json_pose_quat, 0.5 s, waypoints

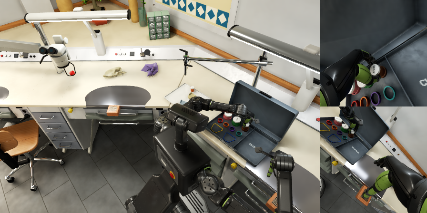R 354 -312 246, -1 0 -100, 95 33 0, 96, tips 15 -12 123, 21 106 124, 4 106 125, -13 107 122, -28 104 102. L 603 28 60, -1 0 -100, -99 -13 1, 36, tips 16 -20 125, 24 -70 126, 6 -71 126, -10 -43 56, -22 -42 51. Base. Camera -346 -494 1235, 33 62 -71, 85 -53 -6
{"right": {"position": [0.354, -0.312, 0.246], "rotation": [0.003, -0.580, -0.814, 0.000], "gripper": 0.096, "thumb": [0.015, -0.012, 0.123], "index": [0.021, 0.106, 0.124], "middle": [0.004, 0.106, 0.125], "ring": [-0.013, 0.107, 0.122], "little": [-0.028, 0.104, 0.102]}, "left": {"position": [0.603, 0.028, 0.060], "rotation": [0.003, 0.752, -0.659, -0.001], "gripper": 0.036, "thumb": [0.016, -0.020, 0.125], "index": [0.024, -0.070, 0.126], "middle": [0.006, -0.071, 0.126], "ring": [-0.010, -0.043, 0.056], "little": [-0.022, -0.042, 0.051]}, "base": [0.000, 0.000, 0.000]}

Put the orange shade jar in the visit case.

{"right": {"position": [0.354, -0.311, 0.246]}, "left": {"position": [0.603, 0.027, 0.060], "gripper": 0.045, "thumb": [0.015, -0.017, 0.125], "index": [0.024, -0.077, 0.126], "middle": [0.006, -0.077, 0.126], "ring": [-0.010, -0.040, 0.065], "little": [-0.021, -0.040, 0.058]}}
